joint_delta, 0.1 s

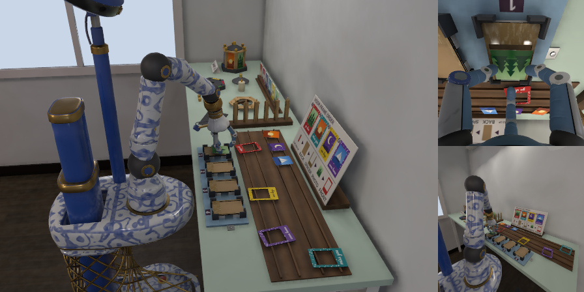R joints -18 7 26 122 -16 43 -6, 377 254 46, 20 0 -98, 48 87 10, 50, tips 0 -34 146, 29 19 146, -27 15 146. Torso joints 439. Base. Camera 206 -1128 895, 9 85 -52, 99 -11 0

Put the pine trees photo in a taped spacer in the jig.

R499501500501499498502497t500501500i499497499m498501500 B500500500
